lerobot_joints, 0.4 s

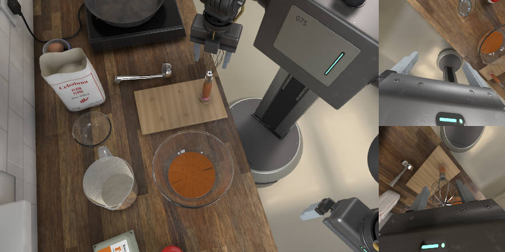R joints 150 22 -115 121 -60 47 -20, 390 -154 216, 0 0 -100, -48 88 0, 66. L joints 145 12 -147 67 -84 63 120, 559 297 292, 0 0 -100, 0 -100 0, 110. Torso joints 653. Base. Camera 765 116 800, -31 -27 -91, -72 70 4
{"right_j1.pos": 150.0, "right_j2.pos": 22.4, "right_j3.pos": -115.0, "right_j4.pos": 121.1, "right_j5.pos": -60.3, "right_j6.pos": 47.0, "right_j7.pos": -19.9, "right_grip.pos": 60, "left_j1.pos": 144.9, "left_j2.pos": 11.9, "left_j3.pos": -146.9, "left_j4.pos": 67.2, "left_j5.pos": -83.9, "left_j6.pos": 62.7, "left_j7.pos": 119.8, "left_grip.pos": 100, "t1.pos": 652.9, "forward.pos": 0.0, "left.pos": 0.0, "turn_left.pos": 0.0}

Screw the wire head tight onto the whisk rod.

{"right_j1.pos": 151.8, "right_j2.pos": 21.6, "right_j3.pos": -117.7, "right_j4.pos": 121.3, "right_j5.pos": -57.3, "right_j6.pos": 47.3, "right_j7.pos": -71.1, "right_grip.pos": 60, "left_j1.pos": 144.9, "left_j2.pos": 12.0, "left_j3.pos": -146.7, "left_j4.pos": 67.3, "left_j5.pos": -83.9, "left_j6.pos": 62.6, "left_j7.pos": 119.9, "left_grip.pos": 100, "t1.pos": 653.1, "forward.pos": -0.1, "left.pos": 0.0, "turn_left.pos": 0.0}
